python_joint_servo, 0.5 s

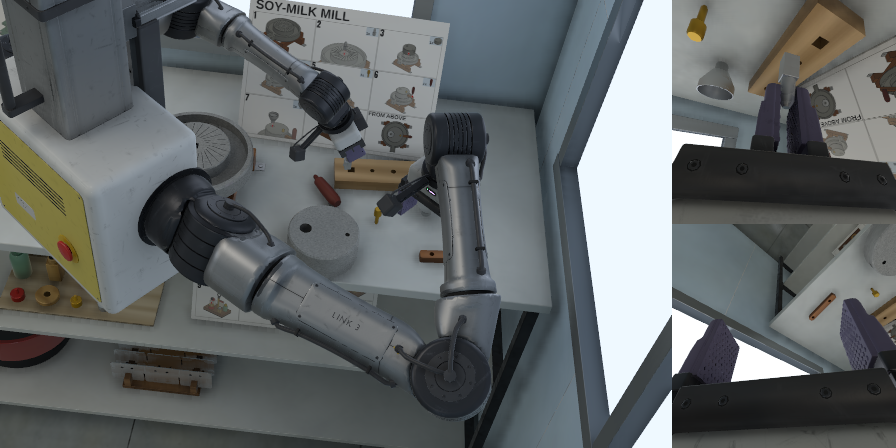R joints 62 80 -33 129 106 -115 50, 332 -397 1177, 0 0 -100, 0 100 0, 94. L joints 81 14 -100 92 57 -65 63, 559 -45 925, 39 -18 -90, 42 91 0, 11. Torso joints 361. Base. Camera -483 -873 2197, 51 42 -75, 70 -71 8
right.servo_j([1.078, 1.404, -0.576, 2.256, 1.845, -2.010, 0.872])
right.gripper.move(0.094)
left.servo_j([1.408, 0.238, -1.747, 1.603, 1.000, -1.135, 1.093])
left.gripper.move(0.011)
torso.move(0.361)
base.move(0.000, 0.000, 0.000)

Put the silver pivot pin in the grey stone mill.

right.servo_j([1.075, 1.406, -0.578, 2.257, 1.842, -2.007, 0.870])
left.servo_j([1.528, 0.596, -1.793, 2.032, 1.306, -0.950, 0.290])
left.gripper.move(0.000)
torso.move(0.362)
